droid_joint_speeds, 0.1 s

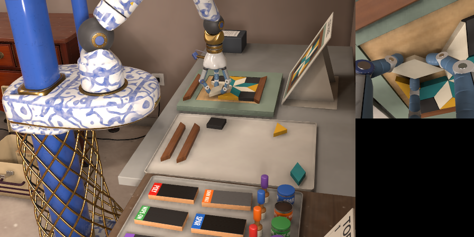R joints -36 45 13 109 -20 28 26, 362 322 841, 0 0 -100, 79 61 0, 43, tips 0 -29 146, 25 14 146, -26 15 147. Torso joints 586. Base. Camera 718 -1303 1594, -27 84 -46, 96 27 -7

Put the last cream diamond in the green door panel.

[-0.01, 0.04, -0.02, -0.01, -0.01, -0.03, 0.01, 0.81, 0.000, 0.000, 0.000, 0.000, 0.000, 0.000, 0.000, 0.000, 0.000, 0.000, 0.000, 0.000, 0.00]
